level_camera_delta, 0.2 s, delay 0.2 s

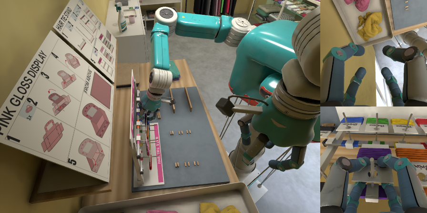R -80 601 523, -33 94 3, -60 -19 -77, 20, tips 0 -17 123, 17 0 123, 0 17 123, -17 0 123. L 179 309 175, 0 100 0, -57 0 82, 42, tips 0 28 123, 28 0 123, 0 -28 123, -28 0 123. Base. Camera 861, -2 72 69, 100 3 0

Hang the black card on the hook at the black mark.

R504475500500500500506t500497500i503500500m500503500r497500501 L500500500500500500499i501500500m500499500r499500500 B500500500
